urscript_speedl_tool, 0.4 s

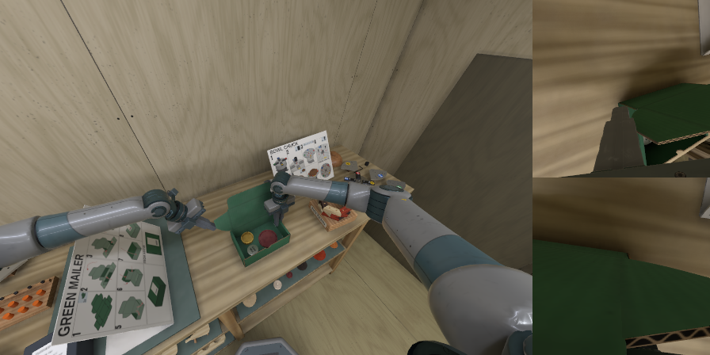R 58 725 484, 0 100 0, 87 0 49, 9. L -220 646 408, 43 87 24, 75 -50 43, 0. Base. Camera 773, 0 67 74, 100 0 0

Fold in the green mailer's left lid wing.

speedl(in_tool([0.000, 0.001, 0.000, 0.00, 0.00, 0.00]), a=5) # right
rq_move(255) # right
speedl(in_tool([-0.073, 0.041, 0.027, 0.01, 0.29, 0.17]), a=5) # left
rq_move(255) # left
set_base([0.000, 0.000, 0.000])
